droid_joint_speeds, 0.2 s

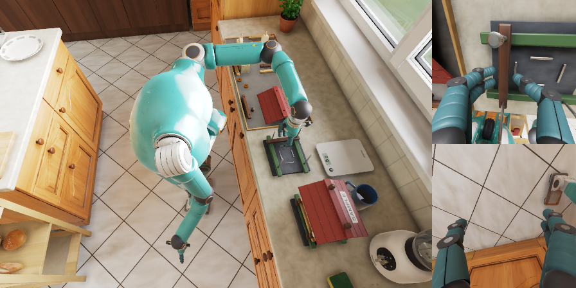R joints 33 1 142 66 164 53 -34, 2 -435 414, 1 0 -100, 0 100 0, 126, tips 0 -75 146, 12 74 147, -12 74 147. L joints 104 33 -81 86 -83 88 -5, 467 7 950, -3 7 -100, 19 -98 -7, 29, tips 0 24 145, 12 -22 146, -12 -22 146. Torso joints 468. Base. Camera 201 -575 1866, -4 50 -86, 100 8 0

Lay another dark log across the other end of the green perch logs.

[0.01, -0.01, 0.00, 0.01, 0.01, 0.00, 0.00, 0.00, 0.000, 0.000, 0.000, 0.000, 0.000, 0.000, 0.000, 0.000, 0.000, 0.16, 0.26, 0.05, 0.16, 0.18, 0.12, -0.06, 0.77, 0.000, 0.000, 0.000, 0.000, 0.000, 0.000, 0.000, 0.000, 0.000, 0.000, 0.000, 0.000, 0.00]
